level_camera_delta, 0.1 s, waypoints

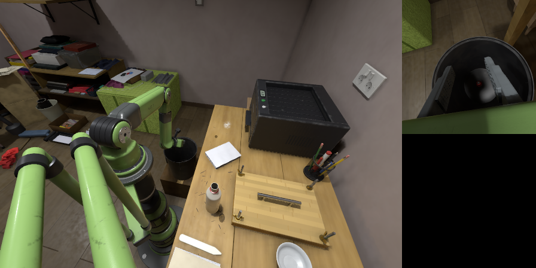R -148 801 751, 18 68 71, 97 0 -24, 57. Camera 1390, 0 70 72, 100 0 0

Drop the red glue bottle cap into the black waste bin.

R500499500500500500504
